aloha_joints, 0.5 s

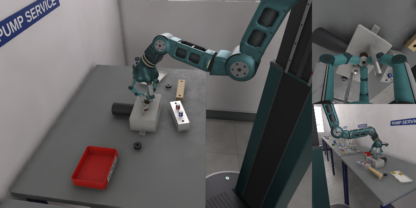R joints 54 7 93 14 -62 159, 340 -314 85, 0 0 -100, -82 57 0, 18, tips 0 -18 136, 14 8 136, -15 9 136. Torso joints 825. Base. Camera 643 434 687, -33 -71 -62, -90 44 -3
[0.935, 0.118, 1.629, 0.237, -1.085, 2.775, 0.12, 0.000, -0.018, 0.136, 0.014, 0.008, 0.136, -0.015, 0.009, 0.136, 0.825, 0.000, 0.000, 0.000]

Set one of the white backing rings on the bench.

[1.031, -0.004, 1.914, 0.281, -1.266, 2.722, 0.02, 0.000, -0.016, 0.134, 0.008, 0.005, 0.132, -0.010, 0.006, 0.133, 0.825, 0.000, 0.000, 0.000]
